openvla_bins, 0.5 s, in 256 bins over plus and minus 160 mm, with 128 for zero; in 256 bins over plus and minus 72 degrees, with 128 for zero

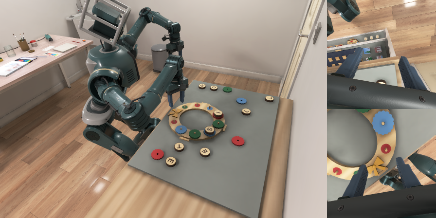R 63 -34 1017, 7 78 62, -85 37 -37, 54. L 81 -323 1387, 8 79 61, 78 -43 45, 68. Base. Camera 760, -7 -78 -62

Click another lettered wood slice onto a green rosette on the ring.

128 128 128 128 128 128 125 128 128 128 128 128 128 157 133 156 97
